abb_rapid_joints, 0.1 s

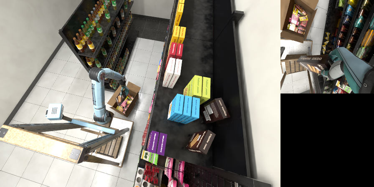R joints -6 31 -18 125 -12 44 32, 531 -151 1036, -77 15 -62, 43 -59 -68, 30, tips 14 22 125, 21 67 126, 4 67 125, -12 67 122, -28 65 109. Torso joints 764. Camera 46 -499 2352, 38 10 -92, 24 -97 -1
MoveAbsJ [-6.1,31.0,-17.7,125.0,-11.9,44.3,31.9], vmax, fine, tool0;
g_MoveTo 30.0;
Set_thumb [14.3,22.0,124.8];
Set_index [20.5,66.9,125.5];
Set_middle [4.0,67.1,125.3];
Set_ring [-12.0,66.6,122.1];
Set_little [-27.9,65.1,109.2];
Set_torso [763.9];

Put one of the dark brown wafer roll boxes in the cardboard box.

MoveAbsJ [-6.3,31.0,-18.0,125.8,-11.9,43.6,31.8], vmax, fine, tool0;
g_MoveTo 15.4;
Set_thumb [12.5,38.8,120.9];
Set_index [20.4,58.8,123.5];
Set_middle [4.2,63.3,124.2];
Set_ring [-12.6,64.0,120.9];
Set_little [-28.0,62.8,108.6];
Set_torso [740.4];
